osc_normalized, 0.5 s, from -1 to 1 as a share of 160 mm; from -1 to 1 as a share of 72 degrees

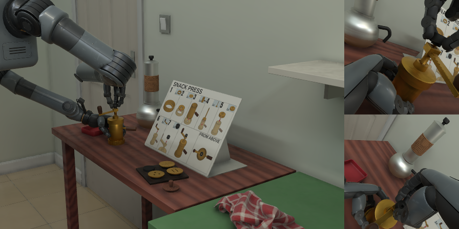R 482 -83 168, 2 -4 -100, 99 17 2, 14, tips 16 30 123, 25 59 124, 6 62 124, -14 43 56. L 484 -83 42, -14 -87 -47, -99 15 0, 49, tips 17 -13 124, 26 -79 125, 6 -80 124, -13 -42 57. Base. Camera -669 -1480 616, 71 66 -27, 68 -73 0

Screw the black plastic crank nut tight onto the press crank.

[0.008, 0.002, 0.004, 0.005, 0.003, -0.581, 0.99, 0.000, 0.000, 0.000, 0.000, 0.000, 0.000, 0.000, 0.000, 0.000, 0.000, 0.000, 0.000, 0.000, 0.000, 0.000, 0.000, 0.000, 0.000, 0.28, 0.000, 0.000, 0.000, 0.000, 0.000, 0.000, 0.000, -0.003, 0.006, -0.001, -0.011, -0.003, 0.000, 0.000, 0.000]
